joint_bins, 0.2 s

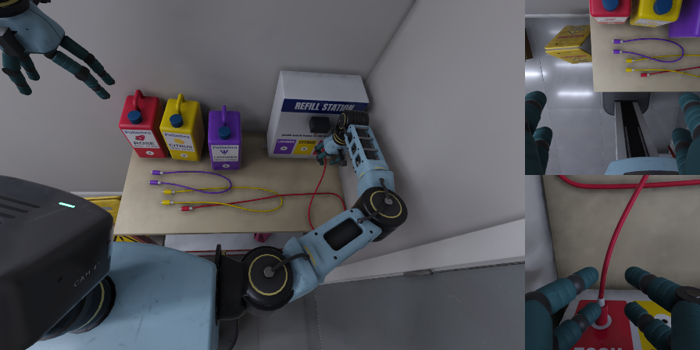R joints 81 69 -92 66 -89 77 85, 502 -523 109, 4 0 -100, -4 100 0, 22, tips 19 -20 131, 19 19 131, -19 19 131, -19 -19 131. L joints 153 26 -121 84 -37 101 -43, 416 130 488, 0 0 -100, 0 -100 0, 112, tips 19 66 131, 19 -66 131, -19 -66 131, -19 66 131. Torso joints 701. Base. Camera 56 -185 841, 45 -11 -89, -3 -99 11

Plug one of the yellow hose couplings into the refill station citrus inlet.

127 147 128 178 121 129 129 54 128 128 128 128 128 128 128 128 128 128 128 128 127 128 128 127 128 128 128 255 128 128 128 128 128 128 128 128 128 128 128 128 128 128 128 128
